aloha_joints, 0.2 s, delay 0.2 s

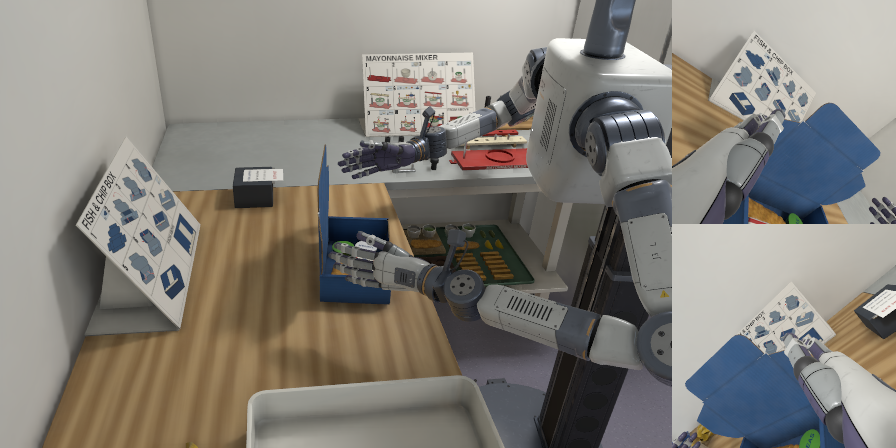R joints -11 58 -20 123 143 -1 -14, 456 -158 191, 23 96 -14, 97 -23 3, 29, tips 55 104 74, 27 143 97, 4 153 102, -18 145 98, -39 121 88. L joints -12 56 -20 121 162 -5 -33, 452 157 178, 20 -97 -12, -98 -20 -2, 29, tips 55 -104 74, 26 -143 97, 4 -153 102, -18 -144 97, -40 -123 85. Torso joints 785. Base. Camera 502 1120 797, 4 -86 -51, -100 -5 1
[-0.205, 0.979, -0.355, 2.108, 2.829, -0.088, -0.584, 0.30, 0.055, -0.104, 0.074, 0.026, -0.143, 0.097, 0.004, -0.153, 0.102, -0.018, -0.144, 0.097, -0.040, -0.123, 0.085, -0.199, 1.006, -0.347, 2.155, 2.502, -0.013, -0.243, 0.31, 0.055, 0.104, 0.074, 0.027, 0.143, 0.097, 0.004, 0.153, 0.102, -0.018, 0.145, 0.098, -0.039, 0.121, 0.088, 0.785, 0.000, 0.000, 0.000]

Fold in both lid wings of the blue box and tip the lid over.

[0.039, 0.873, -0.409, 1.922, 2.507, -0.231, -0.142, 0.31, 0.056, -0.103, 0.075, 0.026, -0.143, 0.097, 0.004, -0.152, 0.103, -0.018, -0.144, 0.098, -0.040, -0.122, 0.085, 0.055, 0.847, -0.405, 1.910, 2.402, -0.242, -0.042, 0.31, 0.056, 0.104, 0.074, 0.027, 0.143, 0.097, 0.004, 0.154, 0.102, -0.018, 0.144, 0.098, -0.040, 0.121, 0.087, 0.785, 0.000, 0.000, 0.000]
